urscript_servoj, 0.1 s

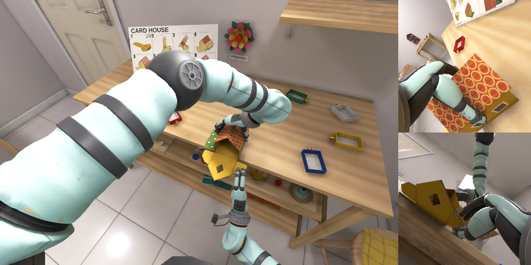R joints 22 5 -58 66 -97 -89 157, 461 13 2, 99 11 -5, 5 1 100, 25, tips 13 20 104, 18 58 105, 4 58 105. L joints 114 10 -128 58 139 -97 172, 571 66 66, 0 1 -100, -15 -99 -1, 81, tips 13 13 101, 18 -88 104, 4 -86 105. Torso joints 209. Base. Camera 160 26 548, 61 24 -75, 31 -95 -5
servoj([0.3893, 0.0914, -1.0186, 1.1481, -1.6981, -1.5572, 2.7328]) # right
rq_move(174) # right
set_thumb([0.013, 0.020, 0.104]) # right
set_index([0.018, 0.058, 0.105]) # right
set_middle([0.004, 0.058, 0.105]) # right
servoj([1.9823, 0.1715, -2.2277, 1.0131, 2.4300, -1.6978, 3.0018]) # left
rq_move(0) # left
set_thumb([0.013, 0.013, 0.101]) # left
set_index([0.018, -0.088, 0.104]) # left
set_middle([0.004, -0.086, 0.105]) # left
set_torso([0.209])
set_base([0.000, 0.000, 0.0000])

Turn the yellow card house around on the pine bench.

servoj([0.4035, 0.0859, -1.0121, 1.1331, -1.6933, -1.5494, 2.7352]) # right
rq_move(200) # right
set_thumb([0.013, 0.025, 0.104]) # right
set_index([0.018, 0.053, 0.105]) # right
set_middle([0.004, 0.053, 0.105]) # right
servoj([1.9790, 0.1738, -2.2254, 1.0130, 2.4261, -1.6908, 2.9973]) # left
rq_move(20) # left
set_thumb([0.013, 0.012, 0.101]) # left
set_index([0.018, -0.087, 0.104]) # left
set_middle([0.004, -0.085, 0.105]) # left
set_base([0.000, 0.000, 0.0003])
